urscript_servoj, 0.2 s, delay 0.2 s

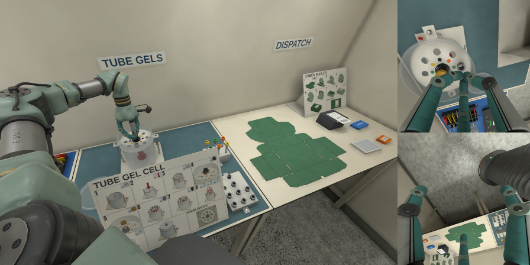R joints 6 115 19 106 -106 132 65, 309 -460 1345, 0 0 -100, 0 100 0, 142, tips 0 -82 147, 71 41 147, -71 41 147. L joints 102 78 -111 75 -112 106 -146, 400 587 1067, -9 -12 -99, -31 -94 14, 3, tips 0 6 148, 8 -5 148, -11 -6 147. Torso joints 505. Base. Head 33 40. Camera 96 47 1549, 64 41 -65, 54 -84 0
servoj([0.0972, 2.0100, 0.3372, 1.8514, -1.8570, 2.3112, 1.1339]) # right
rq_move(0) # right
set_thumb([0.000, -0.082, 0.147]) # right
set_index([0.071, 0.041, 0.147]) # right
set_middle([-0.071, 0.041, 0.147]) # right
servoj([1.7768, 1.3539, -1.9372, 1.3064, -1.9574, 1.8441, -2.5438]) # left
rq_move(250) # left
set_thumb([0.000, 0.006, 0.148]) # left
set_index([0.008, -0.005, 0.148]) # left
set_middle([-0.011, -0.006, 0.147]) # left
set_torso([0.505])
set_base([0.000, 0.000, 0.0000])
set_head([0.5718, 0.7005])

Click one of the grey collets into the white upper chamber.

servoj([1.7517, 1.3503, -1.9355, 1.3012, -1.9402, 1.8133, -2.5336]) # left
rq_move(255) # left
set_thumb([0.000, 0.004, 0.147]) # left
set_index([0.003, -0.002, 0.146]) # left
set_middle([-0.005, -0.003, 0.147]) # left
set_base([0.000, 0.000, 0.0001])
